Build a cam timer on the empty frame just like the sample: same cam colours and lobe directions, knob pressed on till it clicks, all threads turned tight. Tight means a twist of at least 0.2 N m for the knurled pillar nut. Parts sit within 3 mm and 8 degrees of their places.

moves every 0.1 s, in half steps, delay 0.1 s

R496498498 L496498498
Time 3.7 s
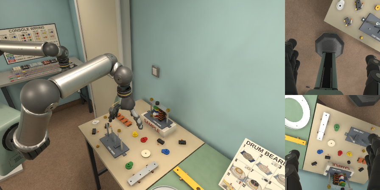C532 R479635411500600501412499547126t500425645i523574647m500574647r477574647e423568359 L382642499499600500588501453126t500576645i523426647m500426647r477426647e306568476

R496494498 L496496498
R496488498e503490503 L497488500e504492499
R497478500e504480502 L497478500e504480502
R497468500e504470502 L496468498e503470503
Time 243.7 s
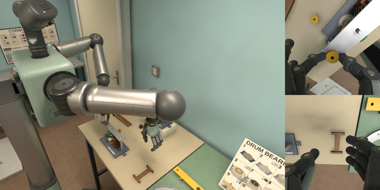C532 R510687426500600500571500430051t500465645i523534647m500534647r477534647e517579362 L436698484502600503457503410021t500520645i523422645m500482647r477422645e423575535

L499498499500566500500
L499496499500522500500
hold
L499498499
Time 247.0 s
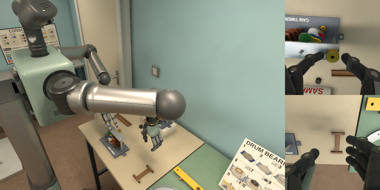C532 R510688426500600500571500430051t500465645i523534647m500534647r477534647e517578362 L436698484503600498425503566033t500526645i523399631m500476647r477398629e407598547

L497498500500386500500e514490492
L499498501499394499500
L497498500499434499500
L497498500500478500500
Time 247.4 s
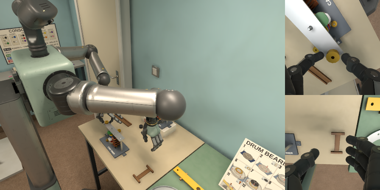C532 R510687426500600500571500430051t500465645i523534647m500534647r477534647e517578362 L437698484503600500400503492033t500526645i523399631m500476647r477398629e408599547

hold
L497500500
Le503492500
hold
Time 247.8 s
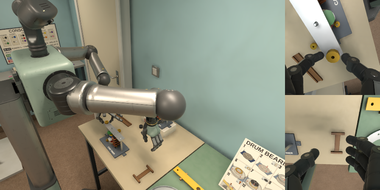C532 R510687426500600500571500430051t500465645i523534647m500534647r477534647e517578362 L437698484503600500401503488033t500526645i523399631m500476647r477398629e409598546

Lt500496500i500498498m500505500
L497498500500504500500t500495500m500506500
L497500500500506500500t500495500m500506500
L497500500500506500500t500495500m500506500
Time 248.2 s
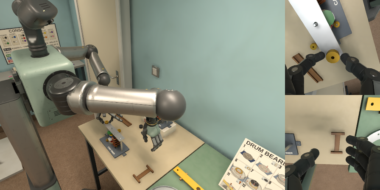C532 R510687426500600500571500430051t500465645i523534647m500534647r477534647e517578362 L437698484503600500401503490026t500523645i523400631m500480647r477398629e409598546

L497500500500508500500t500499500m500502499
L497500500500512500500t500496499i500499499m500508497r500502501
L496500501500536500500t500492497i500502502m500514494r500506505
L496500501500576500500t500489496i500505504m500518493r500506505
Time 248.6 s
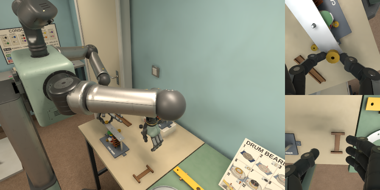C532 R510687426500600500571500430051t500465645i523534647m500534647r477534647e517578362 L437698484503600500400503499023t500522645i523400632m500482647r477399630e409597546

L497498500500604500500i500507505r500506505e500484503
L497498500500612500500i500507505r500506505
L497498500500614500500i500507505r500507505e507476499
L497498500500616500500i500507504r500507504
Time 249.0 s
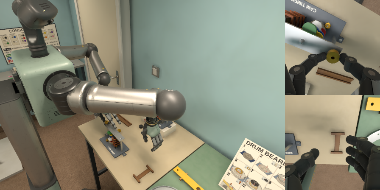C532 R510687426500600500571500430051t500465645i523534647m500534647r477534647e517578362 L436698484502600497428503569021t500521645i523408637m500482646r477406636e410593546

L497498500500614500500i500507504r500507504
L497498500500612500500i500505503r500507504e512476495
L497498500500612500500i500506503r500507504
L497498500500614500500t500489496r500507504
